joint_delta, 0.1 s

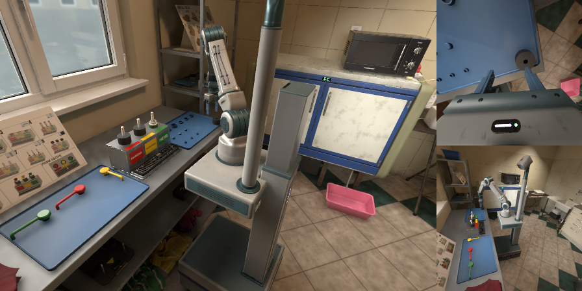R joints 32 38 -22 101 19 45 -51, 410 -383 904, 0 1 -100, -21 -98 -1, 66. Torso joints 527. Base. Camera -289 777 1483, 41 -74 -52, -86 -51 5

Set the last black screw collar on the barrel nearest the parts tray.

R560533534455477499378500 B500500500
